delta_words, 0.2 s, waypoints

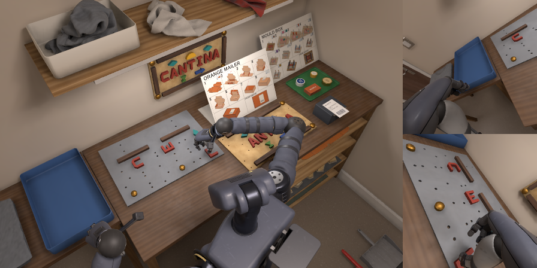R -21 1170 888, 6 100 -2, -89 6 45, 21, tips 15 22 124, 15 72 126, 6 44 74, -10 40 66, -21 39 60. L -324 994 385, 0 100 0, 74 0 -67, 96, tips 15 12 123, 21 -106 124, 4 -106 125, -13 -107 122, -28 -104 102. Base. Camera 1246, -2 76 65, 100 3 0

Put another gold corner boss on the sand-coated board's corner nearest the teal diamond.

R left 45 down 1 near 25 tipaway 1 tipleft 2 close 1t500500501i500500500m500499500l500500500 L right 0 tipaway 0 B500500500
